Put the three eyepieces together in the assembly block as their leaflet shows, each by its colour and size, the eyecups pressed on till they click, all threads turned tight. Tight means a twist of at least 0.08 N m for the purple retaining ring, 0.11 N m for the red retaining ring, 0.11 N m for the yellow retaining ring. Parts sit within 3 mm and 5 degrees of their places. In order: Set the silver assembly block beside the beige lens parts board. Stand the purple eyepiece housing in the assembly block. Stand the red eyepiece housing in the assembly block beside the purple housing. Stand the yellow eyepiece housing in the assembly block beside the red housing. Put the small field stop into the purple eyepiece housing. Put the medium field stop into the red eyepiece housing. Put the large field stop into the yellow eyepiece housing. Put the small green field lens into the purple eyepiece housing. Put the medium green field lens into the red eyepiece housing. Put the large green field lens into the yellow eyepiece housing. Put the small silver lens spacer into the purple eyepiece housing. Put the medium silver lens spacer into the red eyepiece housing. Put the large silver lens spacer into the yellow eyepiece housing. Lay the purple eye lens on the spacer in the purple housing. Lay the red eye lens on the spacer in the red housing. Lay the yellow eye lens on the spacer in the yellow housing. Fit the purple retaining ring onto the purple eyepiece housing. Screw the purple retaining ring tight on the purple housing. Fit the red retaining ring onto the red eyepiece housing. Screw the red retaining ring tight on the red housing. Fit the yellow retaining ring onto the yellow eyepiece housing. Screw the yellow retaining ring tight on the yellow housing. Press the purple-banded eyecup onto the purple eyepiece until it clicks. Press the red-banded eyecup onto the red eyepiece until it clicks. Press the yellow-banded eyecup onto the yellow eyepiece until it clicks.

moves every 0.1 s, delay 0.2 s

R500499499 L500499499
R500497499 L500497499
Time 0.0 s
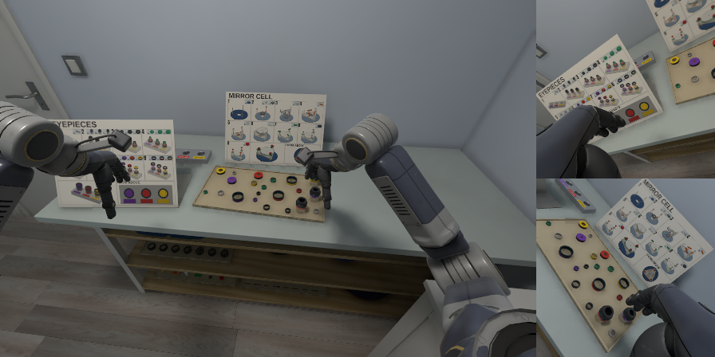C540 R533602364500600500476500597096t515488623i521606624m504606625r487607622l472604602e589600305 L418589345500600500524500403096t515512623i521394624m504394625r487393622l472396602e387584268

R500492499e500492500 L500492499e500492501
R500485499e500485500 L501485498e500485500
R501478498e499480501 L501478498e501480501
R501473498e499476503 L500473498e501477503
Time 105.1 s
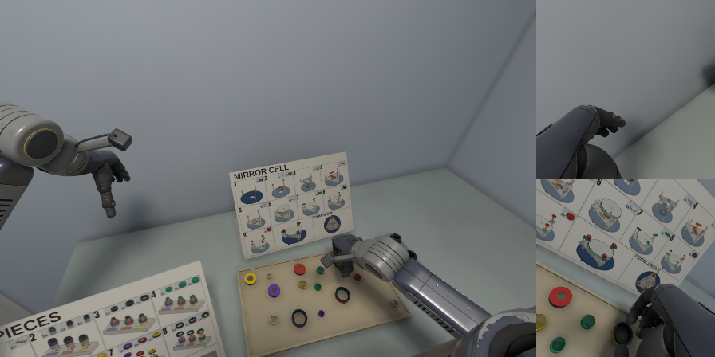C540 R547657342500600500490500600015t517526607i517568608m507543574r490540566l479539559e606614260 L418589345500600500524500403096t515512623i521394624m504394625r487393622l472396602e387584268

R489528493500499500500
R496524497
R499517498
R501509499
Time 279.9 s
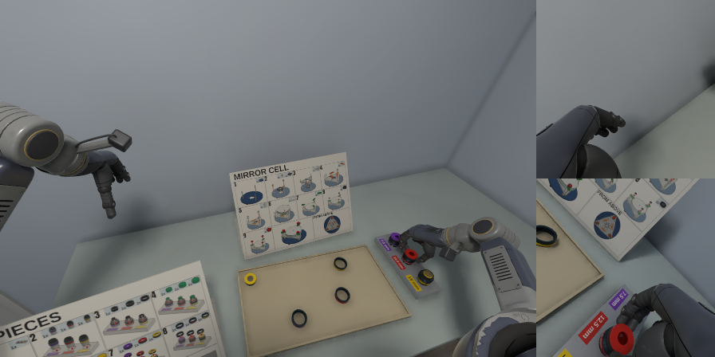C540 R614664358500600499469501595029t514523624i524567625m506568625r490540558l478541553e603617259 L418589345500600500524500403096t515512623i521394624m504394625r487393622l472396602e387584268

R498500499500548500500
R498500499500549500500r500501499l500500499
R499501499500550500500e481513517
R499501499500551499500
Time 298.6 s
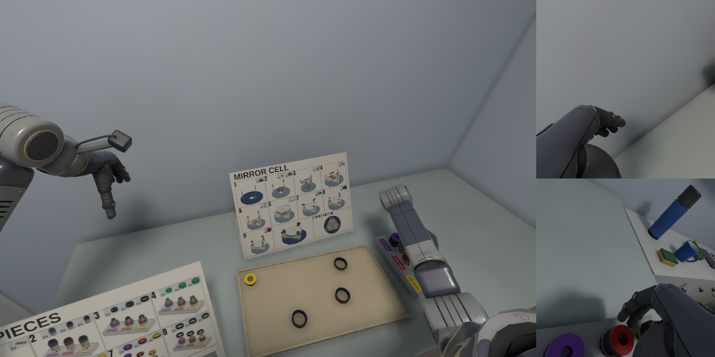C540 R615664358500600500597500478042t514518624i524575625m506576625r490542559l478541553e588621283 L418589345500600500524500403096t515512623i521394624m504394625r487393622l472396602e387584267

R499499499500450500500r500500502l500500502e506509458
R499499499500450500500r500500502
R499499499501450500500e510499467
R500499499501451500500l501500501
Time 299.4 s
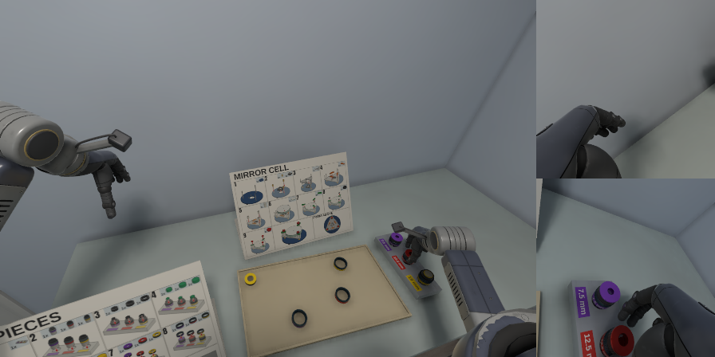C540 R614664358500600500529500596043t515518624i524576625m506576625r490540565l479540559e599621256 L418589345500600500524500403096t515512623i521394624m504394625r487393622l472396602e387584268

R501498500501483501500
hold
hold
hold
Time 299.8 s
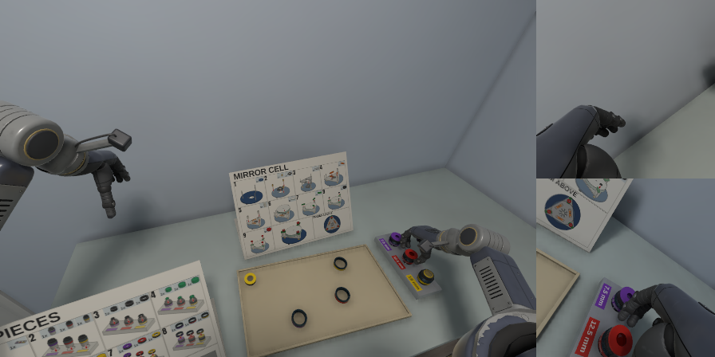C540 R614664358500600500488500599043t515518624i524576625m506576625r490540566l478539559e604616257 L418589345500600500524500403096t515512623i521394624m504394625r487393622l472396602e387584268

R500499498t500504500i500495500m500495500
hold
Rt500504500i500495500m500495500
Rt500504500i500495500m500495500
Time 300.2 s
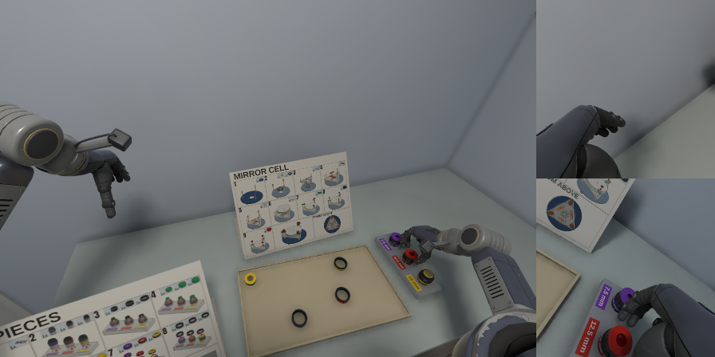C540 R615664358499600500488500599039t515519624i524573625m506574625r490540566l478539560e604616257 L418589345500600500524500403096t515512623i521394624m504394625r487393622l472396602e387584268

Ri500495500m500495500
Rt500498500i500495500m500495500
Rt501507499i499497499m500497499
Rt502524494i498491497m500491496r500501498l501501498
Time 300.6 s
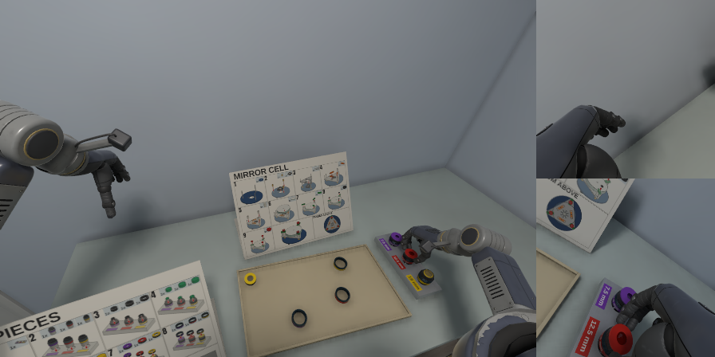C540 R615664358499600500488500599032t515521624i524568626m506569626r490540566l478539560e604616257 L418589345500600500524500403096t515512623i521394624m504394625r487393622l472396602e387584268

Rt504538487i497485495m499485493r500500497
Rt504540484i497481494m499482492l501500497
R499502499t504540484i497479493m499481492r500500497l500500498
R499508499r500500497l500500498
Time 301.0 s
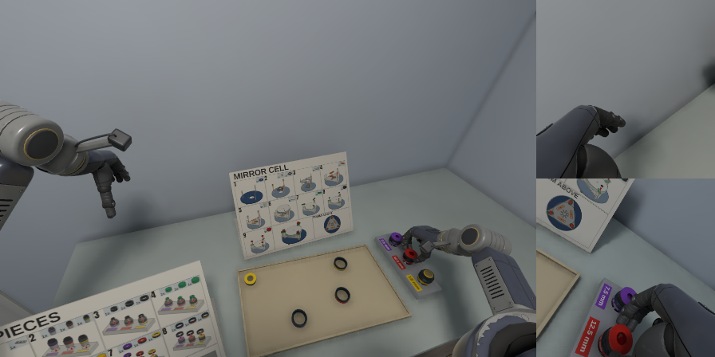C540 R615664358499600500488500599029t515524624i524568625m506567625r490540564l479540558e604616257 L418589345500600500524500403096t515512623i521394624m504394625r487393622l472396602e387584268

R500510499500508500500i498479493r500500497l500500498
R500509499499521500500r500500497l501501498
R500508499499531500500
R500508500499534500500t506540483r500501497l500501498
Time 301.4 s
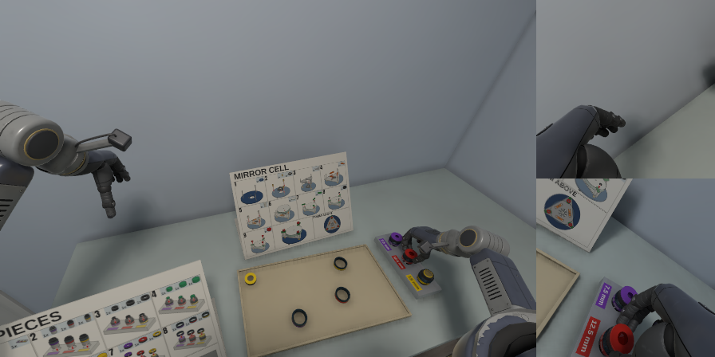C540 R615665359500600501497499600028t514524624i524567625m506567625r490540561l479540555e602618257 L418589346500600500524500403096t515512623i521394624m504394625r487393622l472396602e388584269

R500507500499535500500e482514505
R500507499499535500500e483512509
R500507499500535500500r499501498l500501498e484511514
R500507499500535500500e487508518
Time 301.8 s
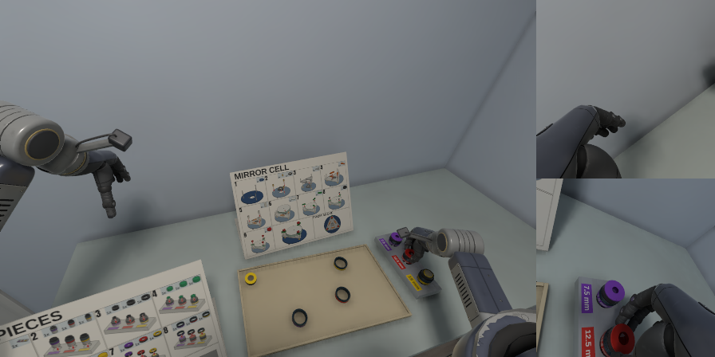C540 R615665359500600500546500589027t513524624i525566625m506567625r490541558l479541553e595624258 L418589346500600500524500403096t515512623i521394624m504394625r487393622l472396602e388584269

R499507499499535500500e490504522
R500507499499535501500t508540483r500502499e492500525
R500507499500527501500e495499521
R500506499500514500500
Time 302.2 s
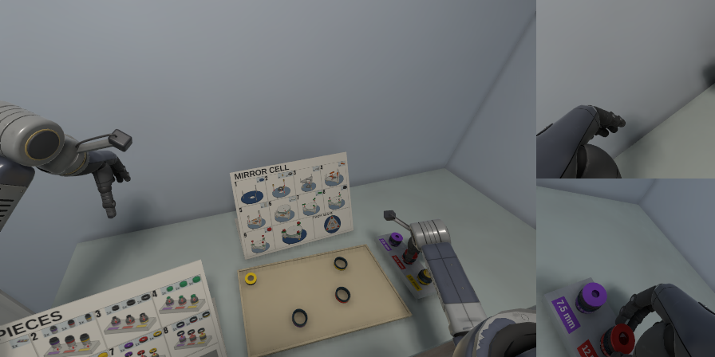C540 R615665359500600501584499554027t512524624i525566625m506567625r490542556l478542551e591626267 L418589346500600500524500403096t515512623i521394624m504394625r487393622l472396602e388584268

hold
Rt510540483
hold
R500507499499508501500
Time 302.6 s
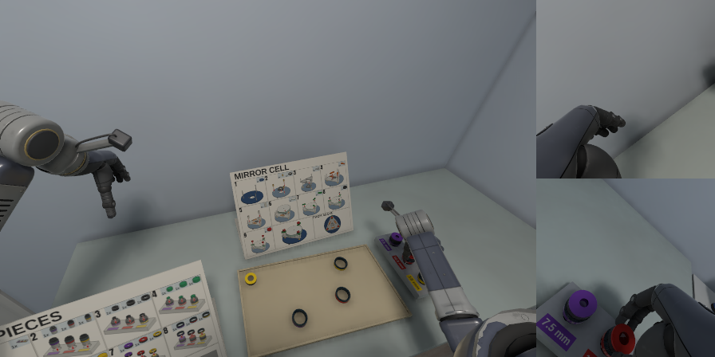C540 R615665359501600501593499538027t512524624i525566625m506567625r490543556l478542551e590625269 L418589345500600500524500403096t515512623i521394624m504394625r487393622l472396602e388584268

R500507499499522501500
R499507500499531501500
R499507500499534500500
R499507499500535500500e494488533
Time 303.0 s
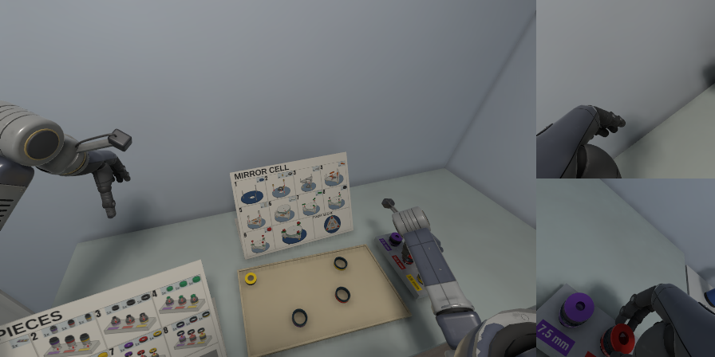C540 R615665359500600501598500518027t513524624i525566625m506567625r490543556l478542551e589624277 L418589346500600500524500403096t515512623i521394624m504394625r487393622l472396602e388584269

R500507499500535500500t510540483
R499506499499527501500
R499506499499513501500
R499506499500504501500
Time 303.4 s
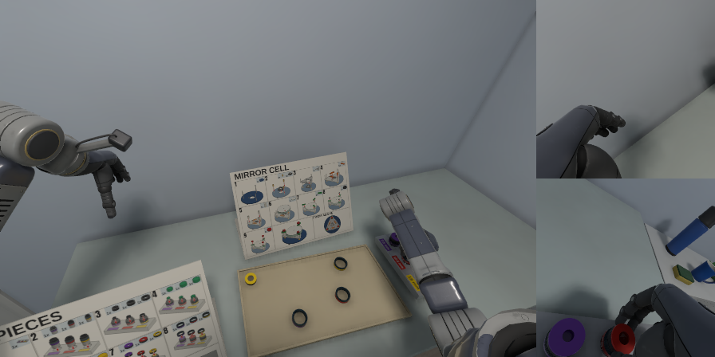C540 R615665359501600500595499468027t512524624i525566625m506568625r490543556l478542551e587619290 L418589345500600500524500403096t515512623i521394624m504394625r487393622l472396602e388584268

R499506499
Rt511540483i496480493
hold
R499507500
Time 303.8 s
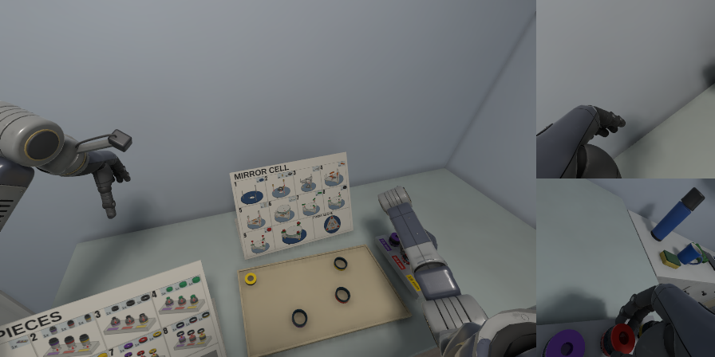C540 R615665359501600500593500462027t513524624i525566625m506568625r490543556l478542551e586618290 L418589345500600500524500403096t515512623i521394624m504394625r487393622l472396602e388584268

R499507500500506501500
R500507500500519501500
R500507500500529500500
R500507500500532500500
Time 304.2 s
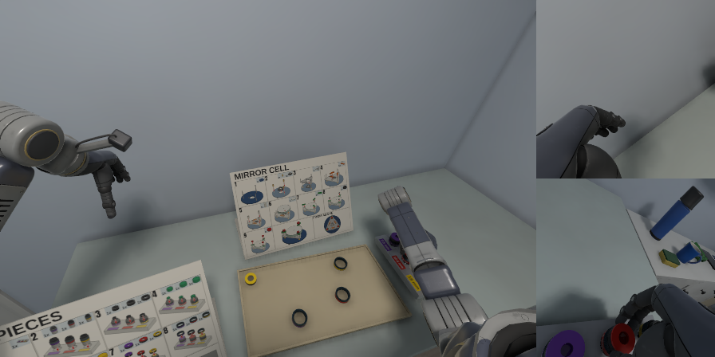C540 R615665359501600501590500456028t514524624i525566625m506567625r490543556l478542551e585616294 L418589346500600500524500403096t515512623i521394624m504394625r487393622l472396602e388584269

R500507500500532501500
R500507500500533501500
R500506500500527501500
R499506500500514501500
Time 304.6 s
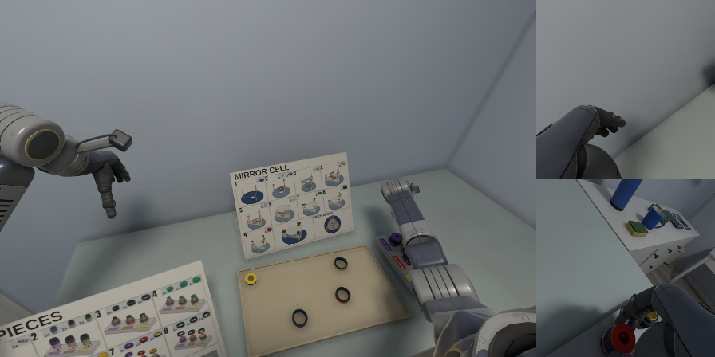C540 R616665359501600500560499420027t514524624i525566625m506568625r490543556l478542551e581606307 L418589346500600500524500403096t515512623i521394624m504394625r487393622l472396602e388584268

hold
hold
R499503499t509533487i496483494m500484494
R499499499t504513497i498493498m500494498
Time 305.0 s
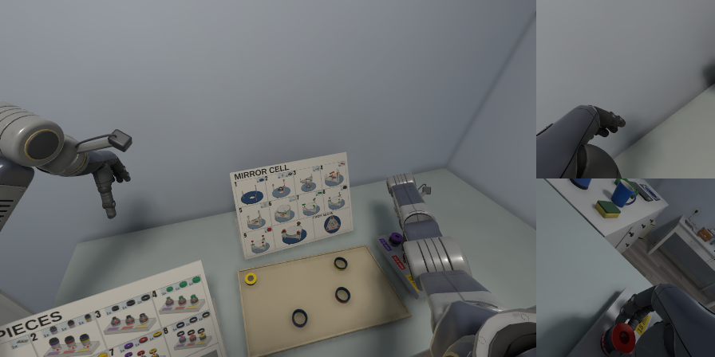C540 R615665359500600499544499410027t514524624i525566625m506568625r490543556l478542551e580602311 L418589345500600500524500403096t515512623i521394624m504394625r487393622l472396602e388584268

R500497500t499500500i501500500m500501500
R500495500501498500500t497498500i501501500m500502500
R500495500501484500500t498497500i500502500m500503500
R500497499501469500500t499496500i500503500m500503500e511527472
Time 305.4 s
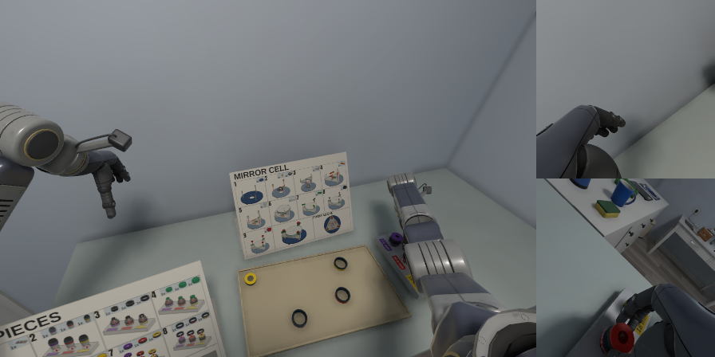C540 R615664358500600499544499410031t516523624i525569626m506569625r490543556l478542551e580603309 L418589345500600500524500403096t515512623i521394624m504394625r487393622l472396602e387584267

R499499498500460500500t500493500i499507500m500507500r500499502l500500502
R499500498500454500500t500496500i499506500m501507500r500498506l500499504
R499500498500449500500i499503500m501504500r500498504l501498506
R499500499500448500500t501500500m500499500r500499507l500499504e512522452
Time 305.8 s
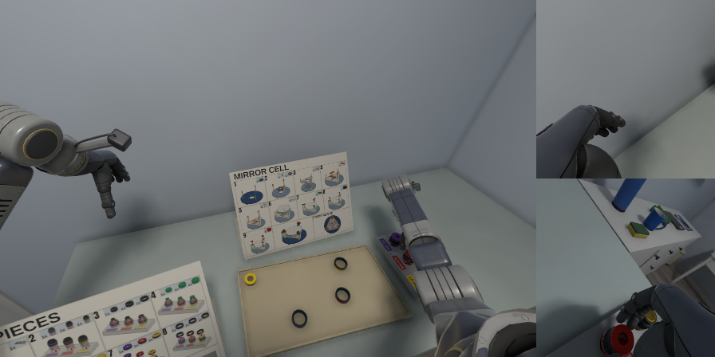C540 R615663358500600500581500442042t514518624i525574626m506575625r490542557l478542552e586616293 L418589345500600500524500403096t515512623i521394624m504394625r487393622l472396602e387584268

R499499499500448500500t501501500m500498500r500499505
R499499499500447500500r500499505l500500502e508513453
R499499499500447501500r500500502
R499499499500448501500r500500501e507504461
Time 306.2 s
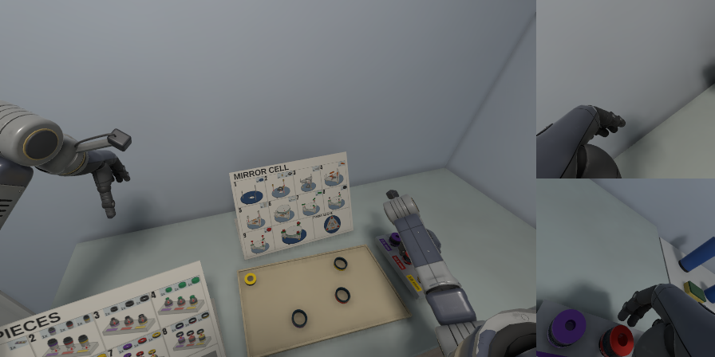C540 R615664358500600500599500517043t515517624i524576626m506576625r490540564l478540557e590624272 L418589345500600500524500403096t515512623i521394624m504394625r487393622l472396602e387584268

R500499499501448500500l500500501
R501499499501449500500e517491475
R501499499501450501500
R501500499500452501500l501499501
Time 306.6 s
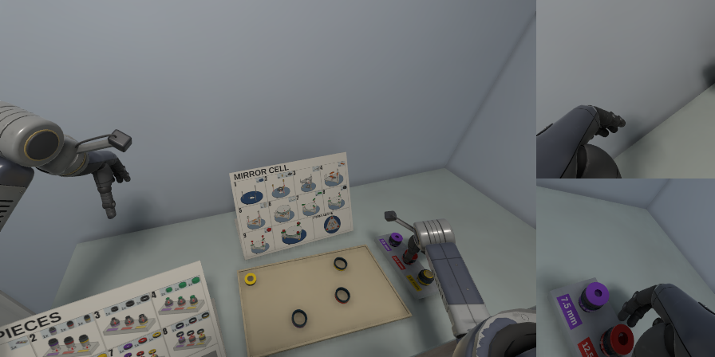C540 R614664358500600500557500583043t515518624i524576626m506576625r490540566l478540558e595624258 L418589345500600500524500403096t515512623i521394624m504394625r487393622l472396602e387584268

R502499499500456501500
R502498500501472501500
R501498500
R500499499500498500500
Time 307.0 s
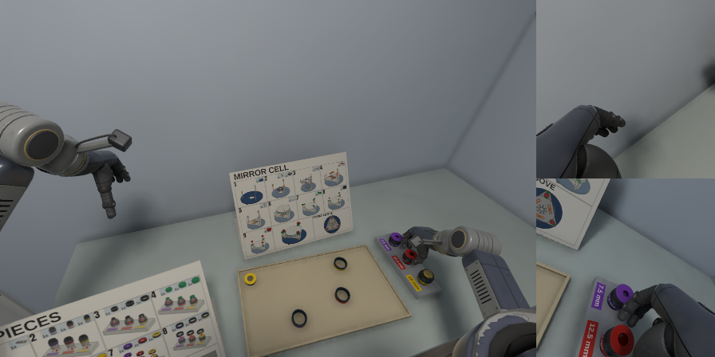C540 R614664358500600500493500600043t515518624i524576626m506576625r490540566l479539559e603617257 L418589345500600500524500403096t515512623i521394624m504394625r487393622l472396602e387584268

hold
hold
Rt500503500i500496500m500497500
Rt500505500i500494500m500495500
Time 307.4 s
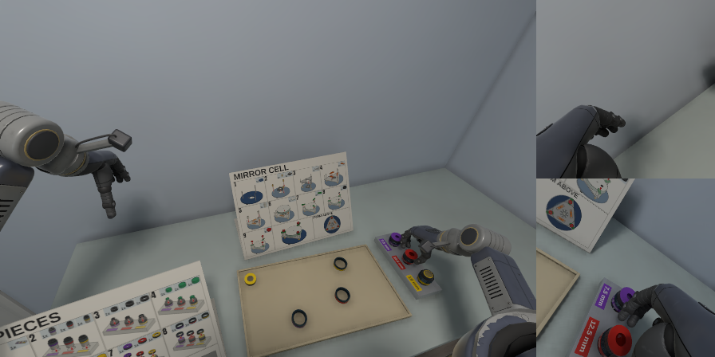C540 R615664358500600500488500599043t515518624i524576626m506576625r490540566l479539560e603616257 L418589345500600500524500403096t515512623i521394624m504394625r487393622l472396602e387584268

Ri500494500m500495500
R499499499t500504500i500494500m500495500
Rt500498500i500494500m500495500
Ri500499500m500495500
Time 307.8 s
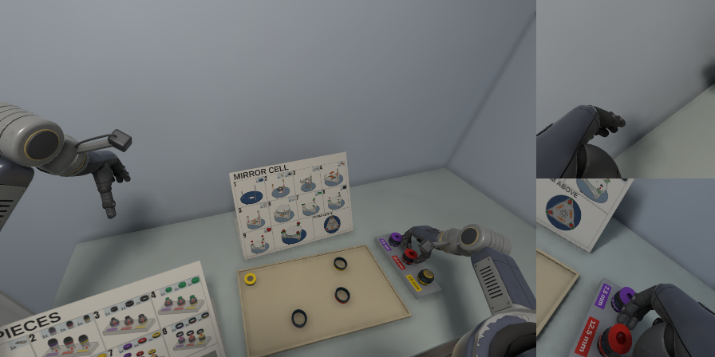C540 R615664358500600500488500599034t515521624i524570626m506571625r490540566l479539560e603616257 L418589345500600500524500403096t515512623i521394624m504394625r487393622l472396602e387584268

Rm500495500
Rt500502500i499497499m500499500
Rt501515498i499490498m500494498r500500499l500500499
Rt502525494i498486496m500490495r500500497l500500497
R500500498t502528492i498485496m499487495l501500497
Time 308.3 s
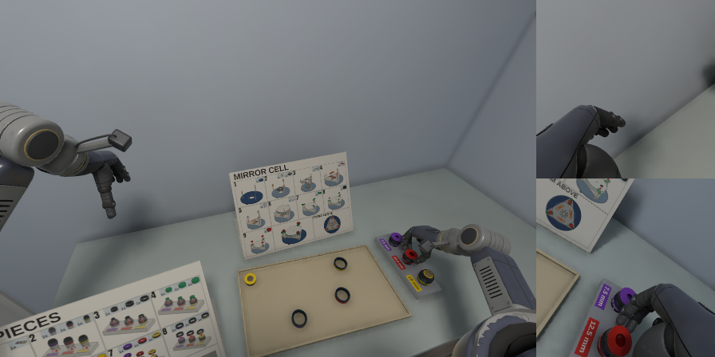C540 R615664358500600500488500599033t515519624i524567626m506567626r490540566l479539560e603616257 L418589345500600500524500403096t515512623i521394624m504394625r487393622l472396602e387584268

R500505498t503529491i498485495m499487494r500500497
R500510499500502500500r500500497l501501498
R499510499500513500500t503531489i497483494m500486494l500500498e495506497
R499508499499526500500t503535487i496481493m500485494r500500497l500500498
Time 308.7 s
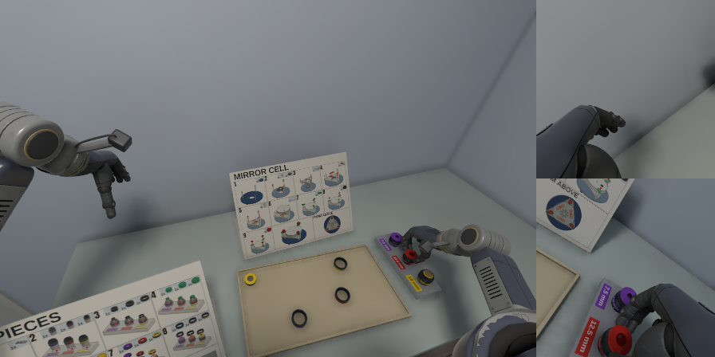C540 R615664359500600500489500599028t515522624i524566625m506566625r490540563l479539557e603617257 L418589345500600500524500403096t515512623i521394624m504394625r487393622l472396602e387584268

R500506499499533500500t505539485i496480493m500483493r500500497l500500498
R500505499500535500500l500501498
R500505498500535500500t508539485r500501497l500501498
R500506498500535501500t509539485l500501498
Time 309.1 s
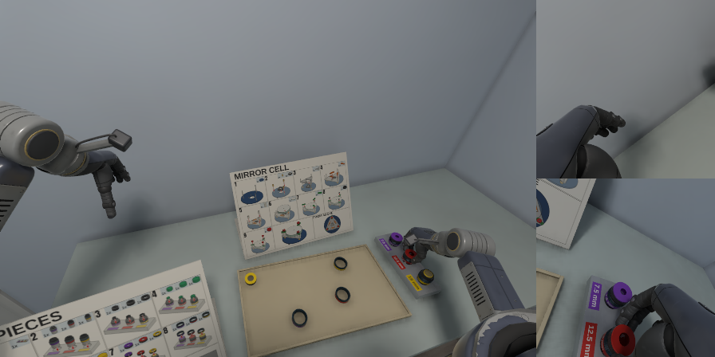C540 R615665359500600500527500596028t511522624i524565625m506566624r490540559l479540554e597622257 L418589345500600500524500403096t515512623i521394624m504394625r487393622l472396602e388584268

R500506498499535501500e486508516
R500505498499536500500e491504520
R500506498499536500500t511539485r499501499l500501499e492501523
R499506498500534500500e494499525
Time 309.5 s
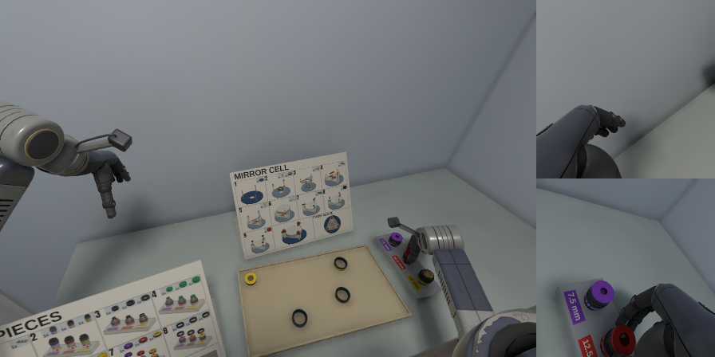C540 R615665359500600501571500570028t511523624i524565625m506566624r490541557l478541552e592626263 L418589345500600500524500403096t515512623i521394624m504394625r487393622l472396602e388584268

R499505498500522500500e496499517
Rr500502499
R499505499499502501500
hold
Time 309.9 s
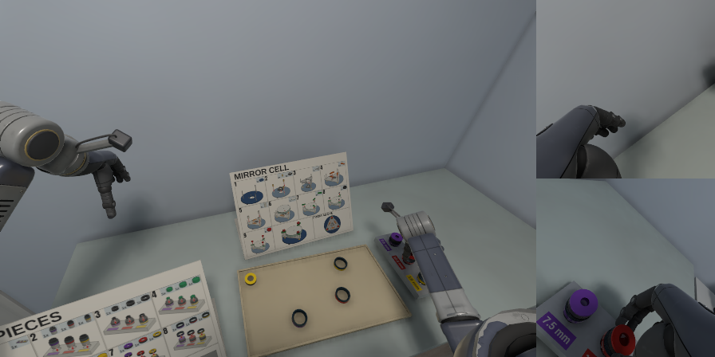C540 R615665359501600501592499538028t512523624i524565625m506566624r490541556l478542551e590626269 L418589345500600500524500403096t515512623i521394624m504394625r487393622l472396602e388584268

hold
R499507499
R499508499500502500500t510539484
R498508499500512500500
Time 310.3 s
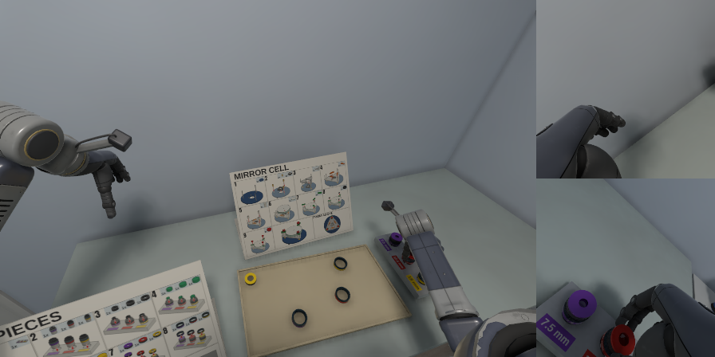C540 R615665359500600501593499538028t513522624i524565625m506566624r490543556l478542551e590625270 L418589345500600500524500403096t515512623i521394624m504394625r487393622l472396602e388584268

R499508499499522501500
R499508499499526501500
R498507499499527501500
R498507499500527501500
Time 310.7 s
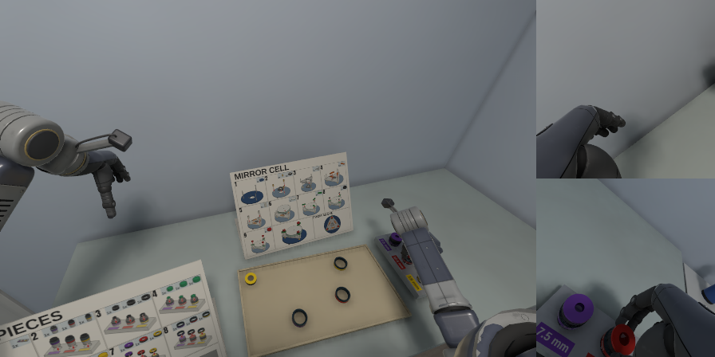C540 R615665359501600501598499517028t513523624i524565625m506566624r490543556l478542551e589624277 L418589346500600500524500403096t515512623i521394624m504394625r487393622l472396602e388584269

R498507499500525501500e496490524
R498507499499516501500
Rt511538485i497479492
hold
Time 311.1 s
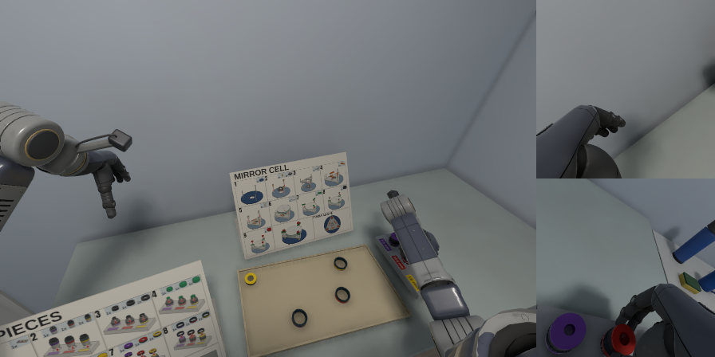C540 R615666359501600501598499481028t513523624i524565625m506566624r490543556l478542551e588621285 L418589345500600500524500403096t515512623i521394624m504394625r487393622l472396602e388584268

R498507499500501501500
hold
Rt508530490i496484494m499486495
R498504500t503511498i498494499m500495499
R499501500t500499500i500501500m500501500
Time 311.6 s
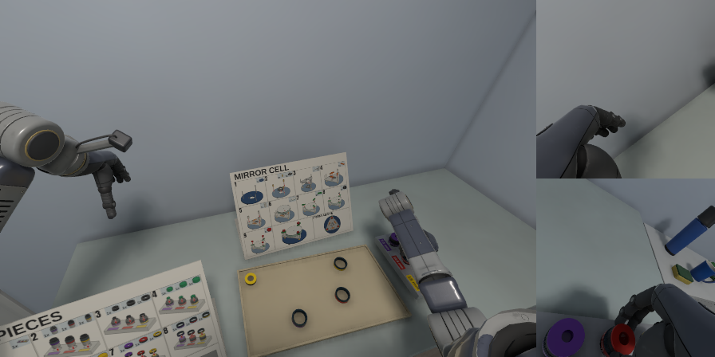C540 R615666359501600500598499479028t514523624i525565625m506566624r490543556l478542551e588621286 L418589345500600500524500403096t515512623i521394624m504394625r487393622l472396602e388584268

R499501500t500498500i501502500m501502500
Rt500497500i500503500m500503500
Rt501496500i500504500m500503500
R499499499t501496500i499508500m500506500r500498504l500498504
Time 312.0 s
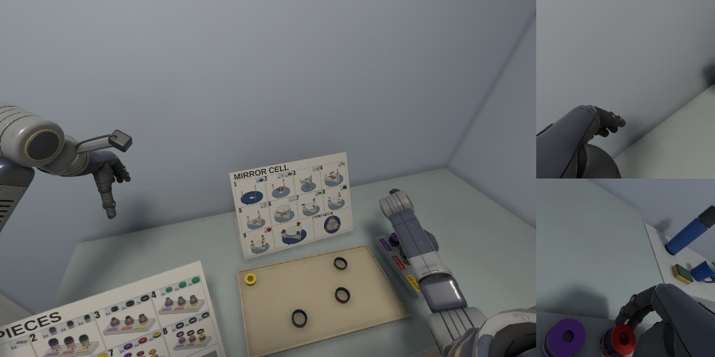C540 R615666358500600500598500479033t513521624i525567625m506569625r490543556l478542551e587620285 L418589345500600500524500403096t515512623i521394624m504394625r487393622l472396602e387584268

Rt501498500i499506500m500507500r500499503l500499503
Rt501500500m500503500r500498507l501498506
Rt501501500r500499504
Rl500500503
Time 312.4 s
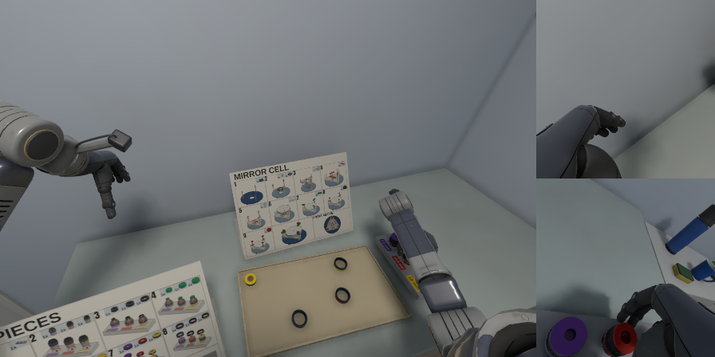C540 R615666358500600500598500478043t514517624i524575626m506576625r490542559l478540554e587620285 L418589345500600500524500403096t515512623i521394624m504394625r487393622l472396602e387584268

Rr500500502l500500502
R501499499r500500502l500500502
Rr500500502
Rr500500502
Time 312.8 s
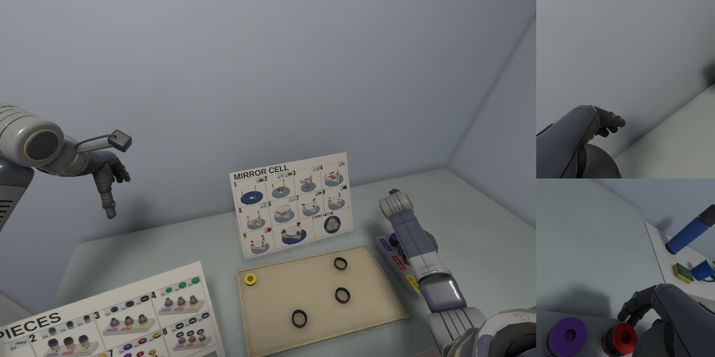C540 R615666358500600500598500478042t515518624i524575626m506575625r490541563l478540558e587620285 L418589345500600500524500403096t515512623i521394624m504394625r487393622l472396602e387584267

Rr500500502l501500501
hold
R500494499
R500485498
R500478498
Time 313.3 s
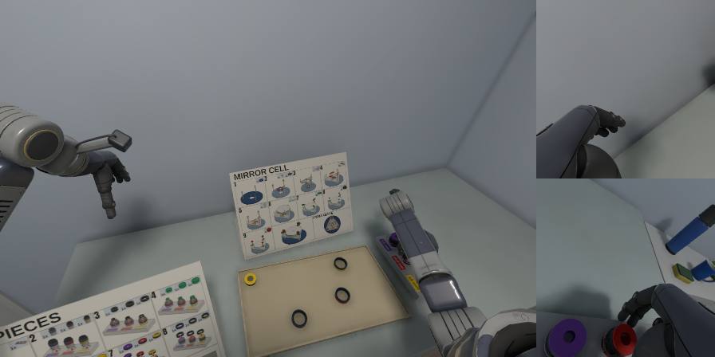C540 R615665358500600500598500478042t515518624i524575626m506575625r490541566l479539560e587620285 L418589345500600500524500403096t515512623i521394624m504394625r487393622l472396602e387584267

R499476499
R499482499
R499491499
R500498499
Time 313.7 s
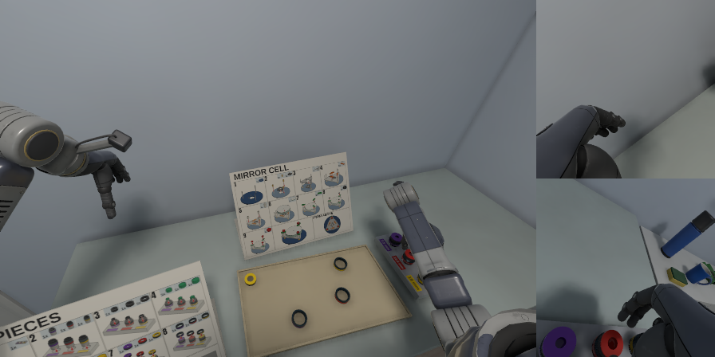C540 R615656358500600500598500478042t515518624i524575626m506575625r490541566l479539560e589619286 L418589345500600500524500403096t515512623i521394624m504394625r487393622l472396602e387584268

hold
hold
hold
Re492505502
R500499499e484509503
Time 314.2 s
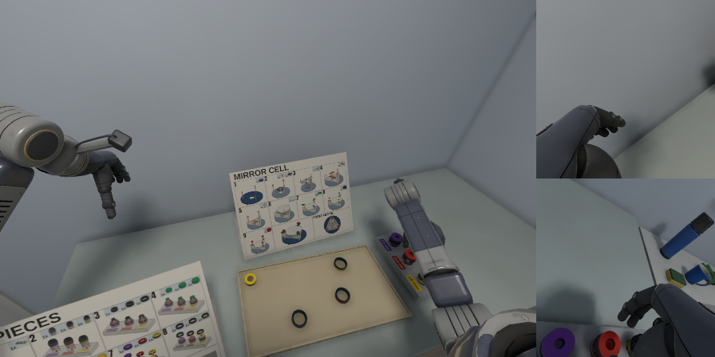C540 R615656358500600500598500478042t515518624i524575626m506575625r490541566l479539560e589619286 L418589345500600500524500403096t515512623i521394624m504394625r487393622l472396602e387584267

Re483509504
Re483508504
Re485507503
hold
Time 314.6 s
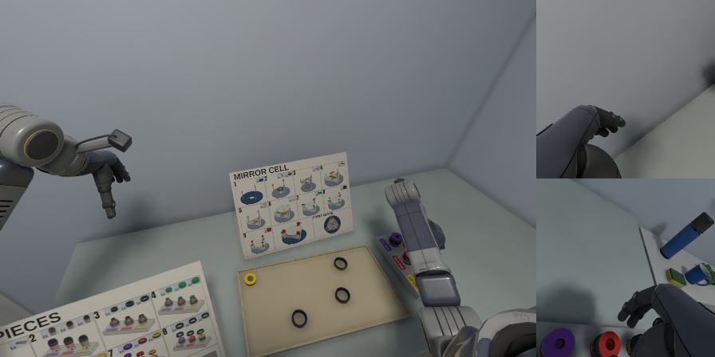C540 R615655358500600500598500478042t515518624i524575626m506575625r490541566l479539560e582622287 L418589345500600500524500403096t515512623i521394624m504394625r487393622l472396602e387584267

hold
hold
R489499502500494500500t500499501i500501500m500501501
R478500506500487500500
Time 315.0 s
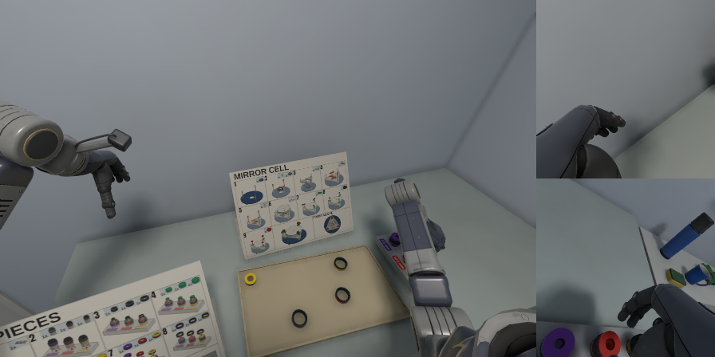C540 R615655358500600500598500478042t515518624i524575626m506575625r490541566l479539560e580623288 L418589345500600500524500403096t515512623i521394624m504394625r487393622l472396602e387584268

R472500509500483500500t500499500m500501500
R471499510500482500500
R470499510500482500500
R470499510501482500500
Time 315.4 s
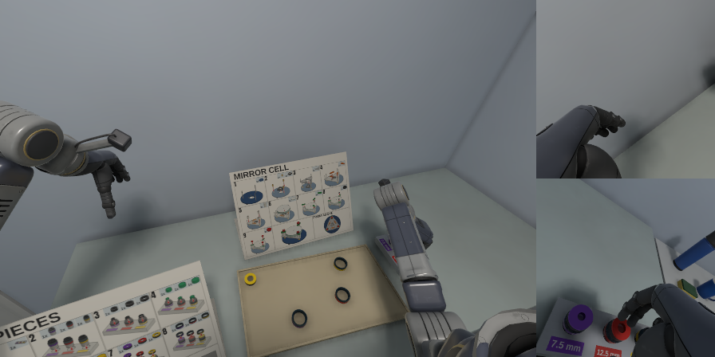C540 R604656362500600500600500502044t515517624i524576626m506576625r490541566l479539560e577626285 L418589345500600500524500403096t515512623i521394624m504394625r487393622l472396602e387584268

R470500510501482500500
R470500510500482500500
R470500510500481501500
R470499510500481501500
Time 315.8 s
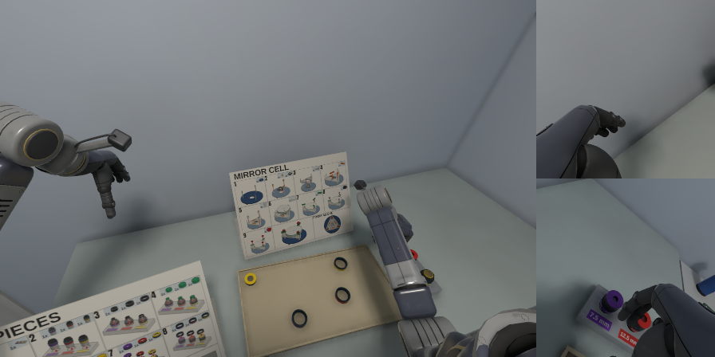C540 R591656367501600500596499529044t515517624i524576626m506576625r490541566l479539560e575628284 L418589345500600500524500403096t515512623i521394624m504394625r487393622l472396602e387584268

R471499509500482500500
R470500509500482500500
R470500510500482500500e500499502
R470500510501482501500e501498503
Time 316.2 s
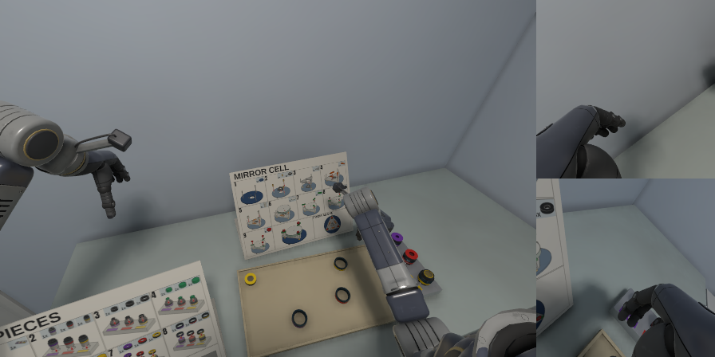C540 R577656372500600500584500555044t515517624i524576626m506576625r490541566l479539560e573629283 L418589345500600500524500403096t515512623i521394624m504394625r487393622l472396602e387584268

R471499509501482501500
R471500507500482500500
R471500506500482500500
R471499504500482500500
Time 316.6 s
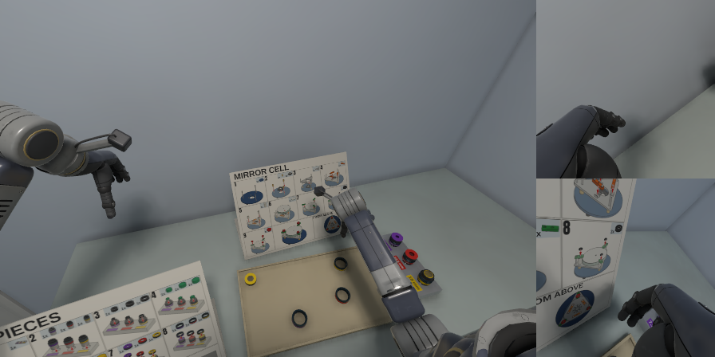C540 R564656376500600500565500576044t515517624i524576626m506576625r490541566l479539560e573628284 L418589345500600500524500403096t515512623i521394624m504394625r487393622l472396602e387584268

R472499502500482500500
R472500500500482501500
R472500497501481501500
R472499495501481500500e502500498
